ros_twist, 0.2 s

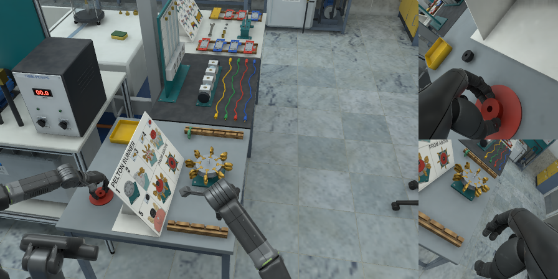R 439 -322 255, 0 0 -100, 100 0 0, 43, tips 15 18 125, 23 75 126, 7 76 126, -10 40 66, -21 39 59. L 626 208 19, 0 0 -100, -94 34 0, 29, tips 15 -23 124, 23 -68 125, 6 -68 125, -10 -40 63, -21 -39 57. Base. Camera -296 -431 1210, 73 14 -66, 17 -99 -2

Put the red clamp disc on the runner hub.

right_twist: {linear: {x: 0.000, y: 0.000, z: 0.000}, angular: {x: 0.00, y: 0.00, z: 0.00}}
right_gripper: {position: 0.043}
right_thumb: {thumb_x: 0.000, thumb_y: 0.000, thumb_z: 0.000}
right_index: {index_x: 0.000, index_y: 0.000, index_z: 0.000}
right_middle: {middle_x: 0.000, middle_y: 0.000, middle_z: 0.000}
right_ring: {ring_x: 0.000, ring_y: 0.000, ring_z: 0.000}
right_little: {little_x: 0.000, little_y: 0.000, little_z: 0.000}
left_twist: {linear: {x: 0.000, y: 0.000, z: 0.000}, angular: {x: 0.00, y: 0.00, z: 0.00}}
left_gripper: {position: 0.014}
left_thumb: {thumb_x: 0.000, thumb_y: 0.000, thumb_z: 0.000}
left_index: {index_x: 0.000, index_y: 0.000, index_z: 0.000}
left_middle: {middle_x: 0.001, middle_y: 0.006, middle_z: -0.001}
left_ring: {ring_x: 0.000, ring_y: 0.000, ring_z: -0.006}
left_little: {little_x: -0.003, little_y: 0.000, little_z: -0.008}
cmd_vel: {linear: {x: 0.000, y: 0.000}, angular: {z: 0.00}}
